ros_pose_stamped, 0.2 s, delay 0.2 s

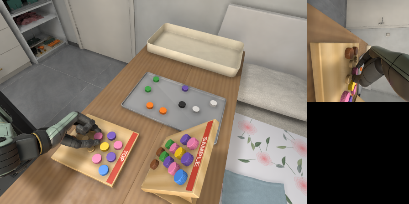R 493 91 41, 67 38 -64, -48 88 3, 13, tips 20 34 148, 21 78 149, 8 54 76, -13 52 67. Base. Camera 768 -104 574, -21 61 -76, 92 39 5
pose: {position: {x: 0.4928, y: 0.0915, z: 0.0411}, orientation: {x: -0.219, y: 0.879, z: 0.117, w: 0.408}}
gripper: {position: 0.0132}
thumb: {thumb_x: 0.0196, thumb_y: 0.0337, thumb_z: 0.1480}
index: {index_x: 0.0209, index_y: 0.0782, index_z: 0.1495}
middle: {middle_x: 0.0084, middle_y: 0.0539, middle_z: 0.0757}
ring: {ring_x: -0.0133, ring_y: 0.0521, ring_z: 0.0670}
base: {forward: 0.0000, left: 0.0000, turn_left: 0.000}

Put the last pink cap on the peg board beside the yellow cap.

pose: {position: {x: 0.4928, y: 0.0915, z: 0.0387}, orientation: {x: -0.219, y: 0.879, z: 0.117, w: 0.408}}
gripper: {position: 0.0162}
thumb: {thumb_x: 0.0195, thumb_y: 0.0311, thumb_z: 0.1482}
index: {index_x: 0.0208, index_y: 0.0801, index_z: 0.1497}
middle: {middle_x: 0.0084, middle_y: 0.0537, middle_z: 0.0757}
ring: {ring_x: -0.0133, ring_y: 0.0521, ring_z: 0.0669}
